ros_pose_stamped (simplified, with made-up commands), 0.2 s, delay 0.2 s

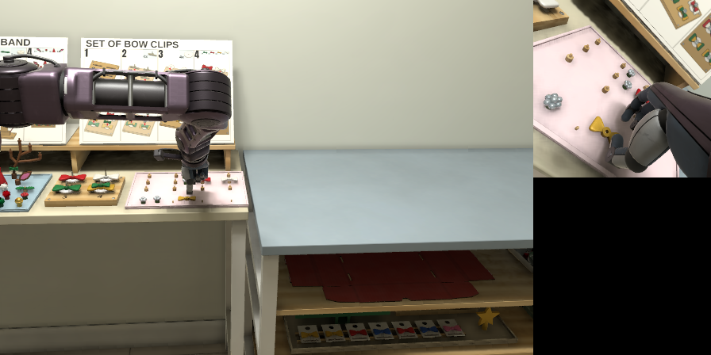R 491 -267 27, 0 0 -100, 91 41 0, 11, tips 14 23 91, 15 56 92, 6 36 62, -8 34 55, -18 33 50. Base. Camera -618 -817 578, 88 28 -38, 31 -95 3
pose: {position: {x: 0.4910, y: -0.2666, z: 0.0273}, orientation: {x: -0.543, y: -0.840, z: -0.001, w: 0.003}}
gripper: {position: 0.0106}
thumb: {thumb_x: 0.0144, thumb_y: 0.0229, thumb_z: 0.0906}
index: {index_x: 0.0146, index_y: 0.0561, index_z: 0.0918}
middle: {middle_x: 0.0056, middle_y: 0.0362, middle_z: 0.0621}
ring: {ring_x: -0.0080, ring_y: 0.0342, ring_z: 0.0554}
little: {little_x: -0.0182, little_y: 0.0328, little_z: 0.0498}
base: {forward: 0.0000, left: 0.0000, turn_left: 0.000}

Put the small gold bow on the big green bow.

pose: {position: {x: 0.4897, y: -0.2659, z: 0.0099}, orientation: {x: -0.559, y: -0.829, z: 0.000, w: 0.004}}
gripper: {position: 0.0108}
thumb: {thumb_x: 0.0145, thumb_y: 0.0227, thumb_z: 0.0909}
index: {index_x: 0.0145, index_y: 0.0565, index_z: 0.0913}
middle: {middle_x: 0.0056, middle_y: 0.0362, middle_z: 0.0617}
little: {little_x: -0.0180, little_y: 0.0328, little_z: 0.0499}
